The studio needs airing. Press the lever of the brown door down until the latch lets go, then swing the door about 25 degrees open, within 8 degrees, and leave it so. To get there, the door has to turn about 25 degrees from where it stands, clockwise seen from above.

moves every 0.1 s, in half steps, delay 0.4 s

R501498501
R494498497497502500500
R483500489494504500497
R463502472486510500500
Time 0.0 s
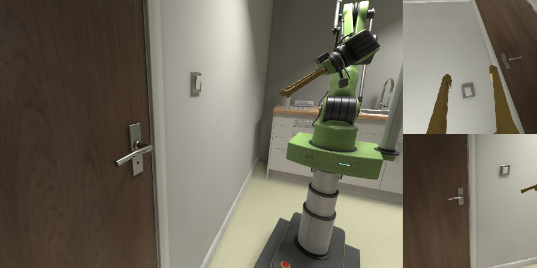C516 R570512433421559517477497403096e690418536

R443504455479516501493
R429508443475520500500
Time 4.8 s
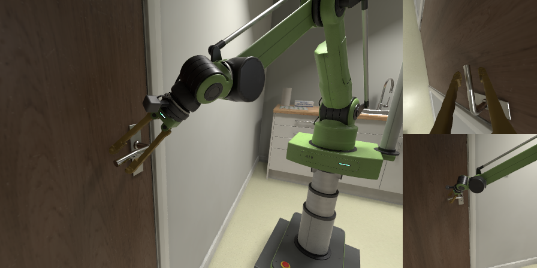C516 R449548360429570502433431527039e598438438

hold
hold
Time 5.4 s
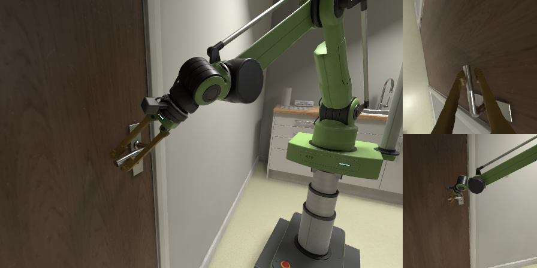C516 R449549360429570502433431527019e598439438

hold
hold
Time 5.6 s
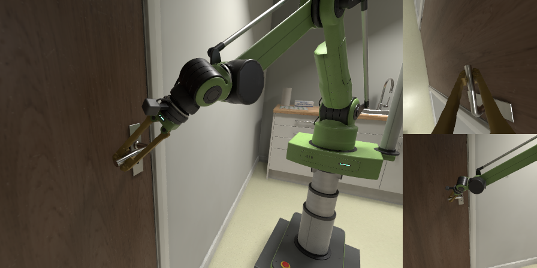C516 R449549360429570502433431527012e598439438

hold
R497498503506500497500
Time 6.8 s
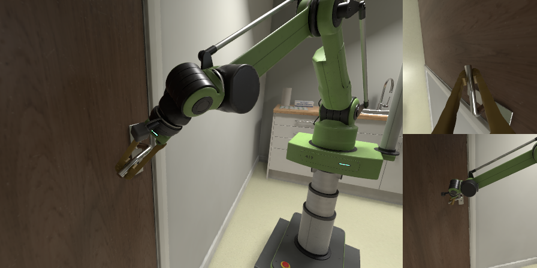C516 R450557362440575527423436504011e592449429

R518518516524504487500
R535510499513508493500
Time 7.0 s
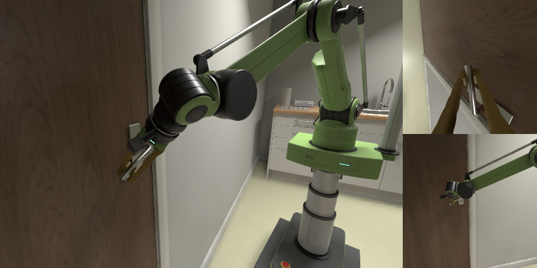C516 R451559363443575534420440497011e590452427

R552502479501512499500
R569496459490516504500
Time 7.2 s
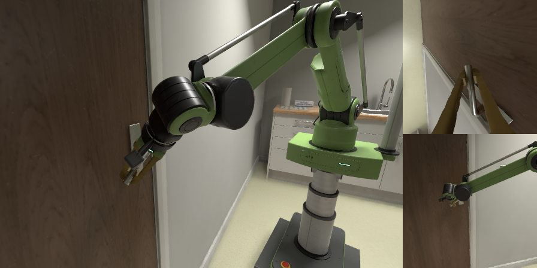C516 R452562365447573543417445490011e588457424

R579488443483518509500
R581484433477518511500
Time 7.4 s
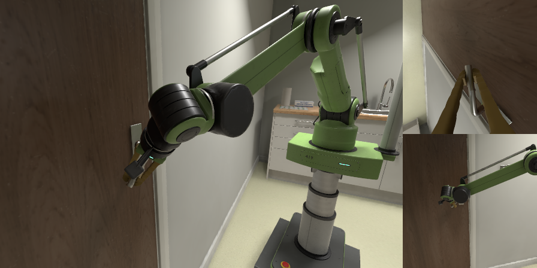C516 R454563365450572549415449488011e587460422

R578480428475516514500
R572476428472514517500
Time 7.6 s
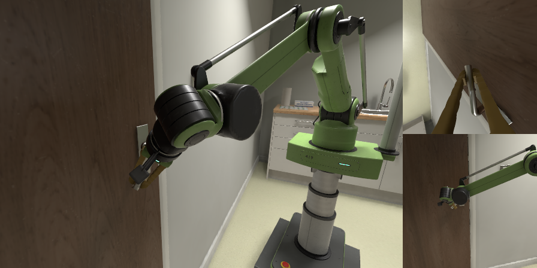C516 R460563362452572550415448493011e588461420

R566474428473512518500
R564474428473512518500
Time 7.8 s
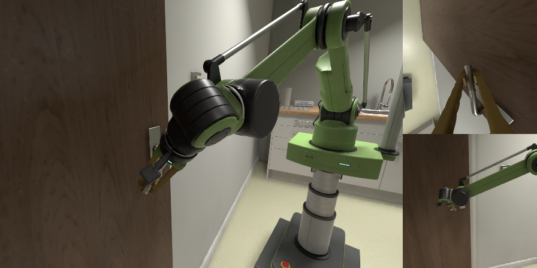C516 R468562355452573548417444503011e592459418

R565474426475512520500
R565474424477512520500
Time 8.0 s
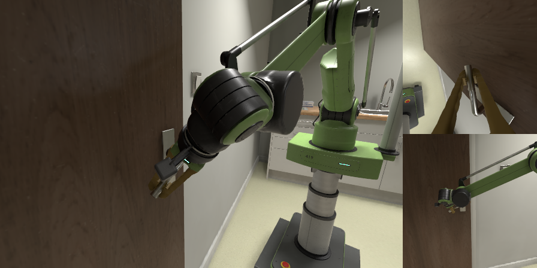C516 R475559347450575544422439515011e597456416

R562474424479512518500
R555478431482510516500
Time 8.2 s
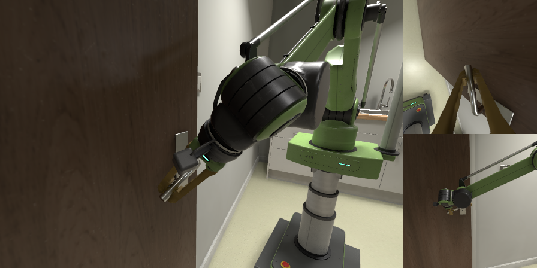C516 R482556339447575540428435526011e602453416

R544484442489506511500
R528490460494502506500
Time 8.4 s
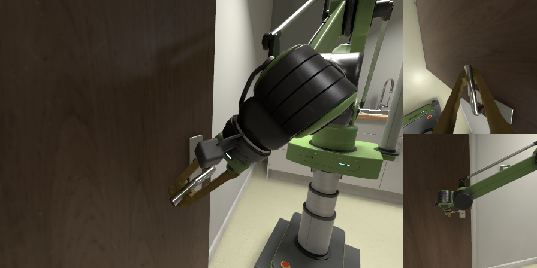C516 R488554331444574537436433537011e606451414

R516494476497498503500
R506496492
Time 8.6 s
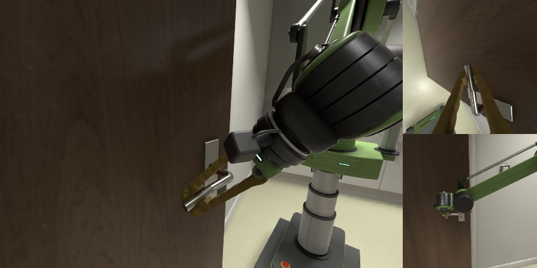C516 R495551323440572535444431546011e610450412

hold
hold
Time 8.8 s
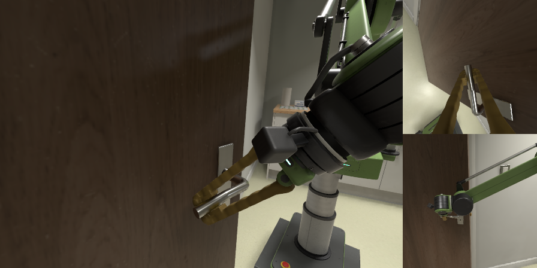C516 R499550318439571534449431551011e613451409

R499498499501494499519
hold
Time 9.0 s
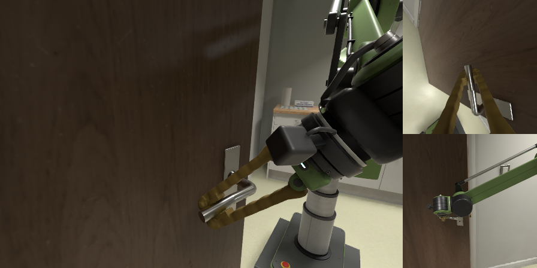C516 R500549316438571535450431552011e614452408

hold
hold
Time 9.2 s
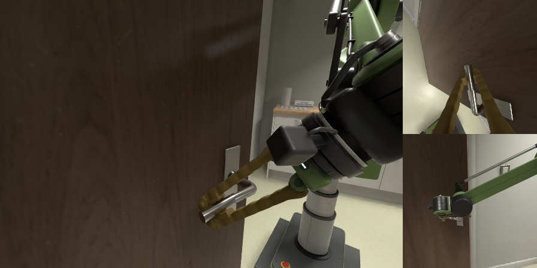C516 R500549316438571534450431552011e614452408

R503496503500498500500
hold
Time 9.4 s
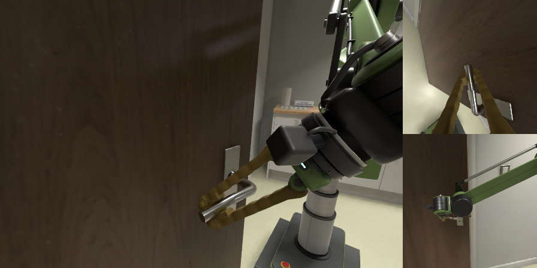C516 R500549316438571534450431552012e614452408

R507492499500500500525
R516482493
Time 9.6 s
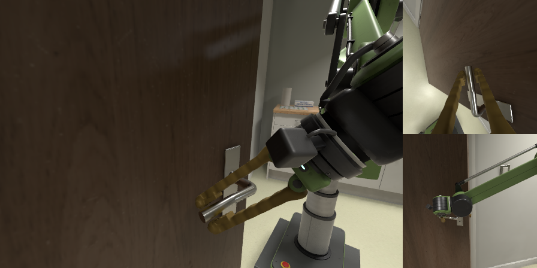C516 R500550316438571534449431551029e614452408

R528464486
R545444477
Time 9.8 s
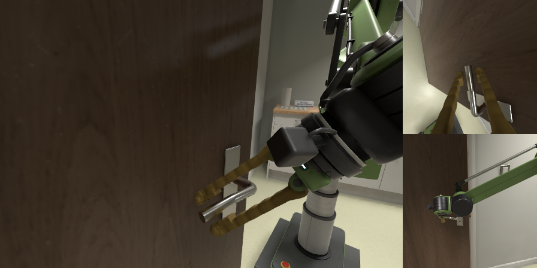C516 R500550316438571534449431551030e614452408

R558434473
R561430470
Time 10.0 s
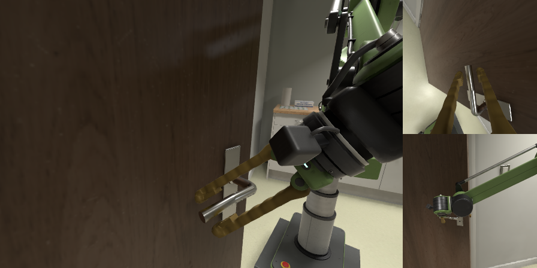C516 R501549315438571534449431551038e614451408

R552440476
R535456484
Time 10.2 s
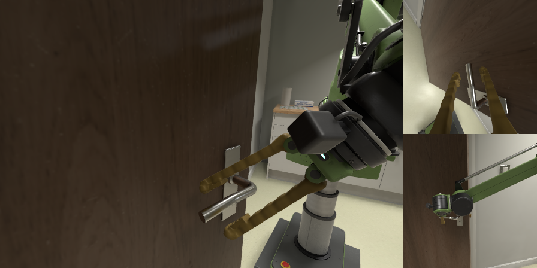C516 R504545313438571534448431551055e615450408

R520476491
R507488499
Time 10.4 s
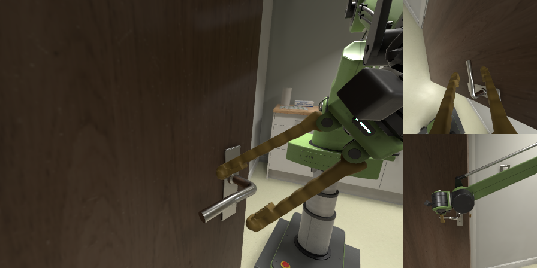C516 R511538310438571534448431551055e619448408

hold
hold
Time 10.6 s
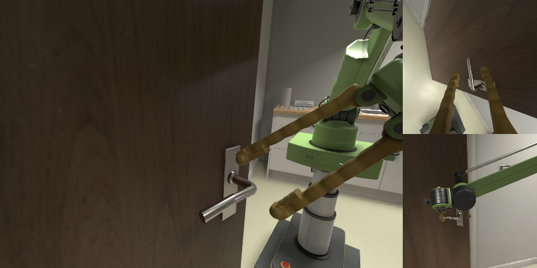C516 R516532307438571534448431551055e622446409

hold
hold
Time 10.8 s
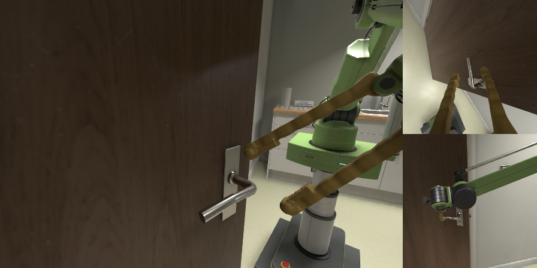C516 R517530306438571534448431551055e623445409

hold
R503498500
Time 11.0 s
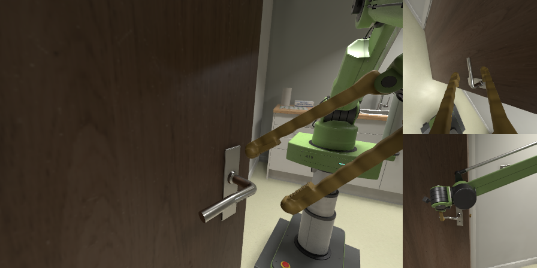C516 R517530307438571534448431551055e623445409

hold
hold
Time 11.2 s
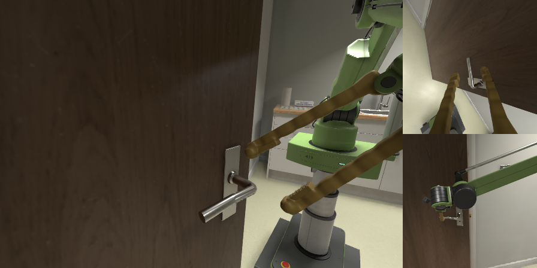C516 R517530307438571534449431551055e623445409

hold
hold
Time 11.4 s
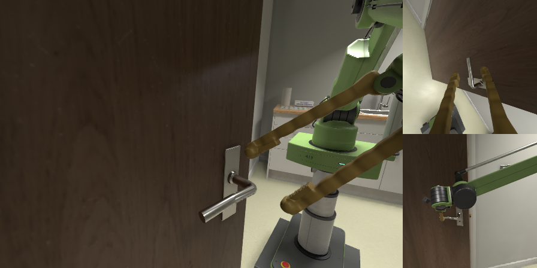C516 R517530306438571534449431551055e623445409

hold
hold
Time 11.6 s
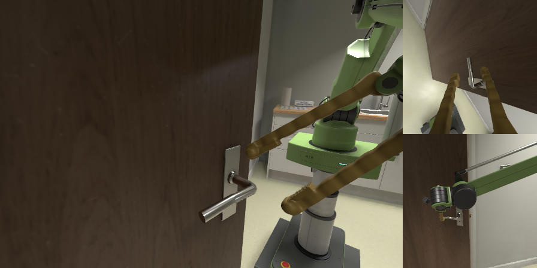C516 R517530306438571534449431551055e623445409

hold
hold
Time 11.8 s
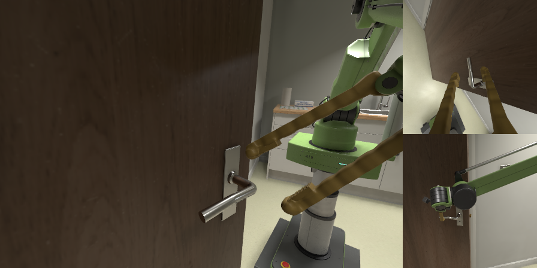C516 R517530306438571534449431551055e623445409

hold
hold
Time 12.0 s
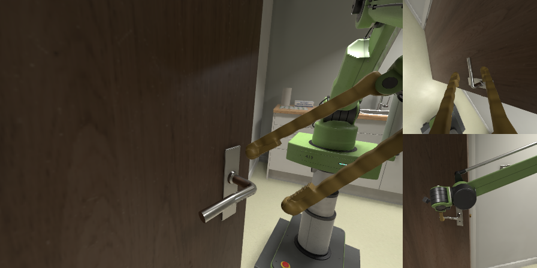C516 R517530306438571534449431551055e623445409

hold
hold
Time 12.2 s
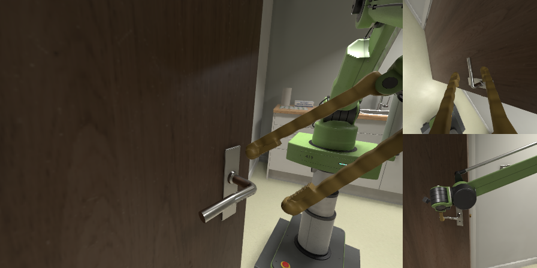C516 R517530306438571534449431551055e623445409

hold
hold
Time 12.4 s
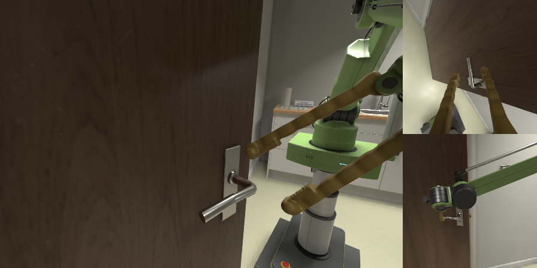C516 R517530306438571534449431551055e623445409

hold
hold
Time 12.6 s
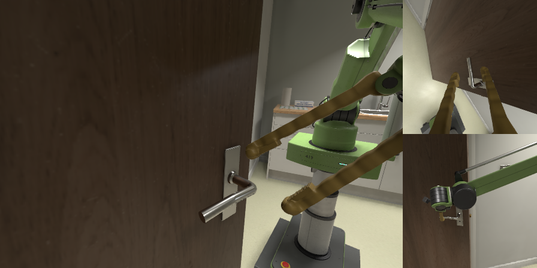C516 R517530306438571534449431551055e623445409

hold
hold
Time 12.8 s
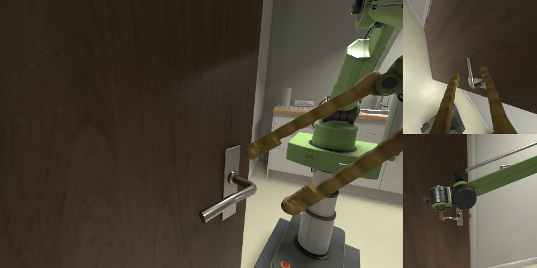C516 R517530306438571534449431551055e623445409

done
